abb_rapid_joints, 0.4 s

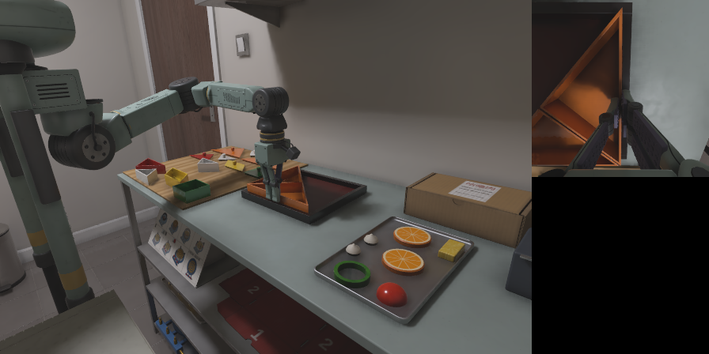R joints -13 104 89 110 76 87 -2, 570 -314 46, 0 0 -100, -100 8 0, 3. Torso joints 618. Base. Camera -12 -836 369, 68 65 -33, 67 -74 -6
MoveAbsJ [-13.4,104.3,88.6,109.7,76.0,86.7,-1.5], vmax, fine, tool0;
g_MoveTo 2.9;
Set_torso [617.7];
Set_base [0.0,0.0,0.0];

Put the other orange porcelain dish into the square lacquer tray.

MoveAbsJ [-13.5,104.2,88.9,109.9,76.5,86.4,-1.7], vmax, fine, tool0;
g_MoveTo 12.9;
